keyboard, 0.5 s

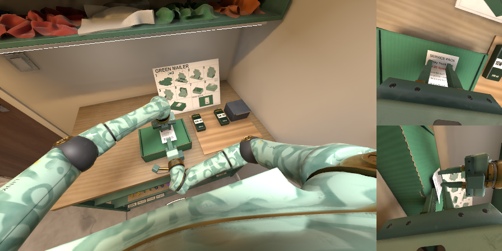R -94 557 306, -31 20 93, -8 -98 19, 16. L -125 561 394, -6 98 19, 95 0 32, 34. Base. Camera 1515, 0 80 59, 100 0 0

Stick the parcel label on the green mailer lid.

R> d62 r27 s19 L> d6 r16 s20 x1
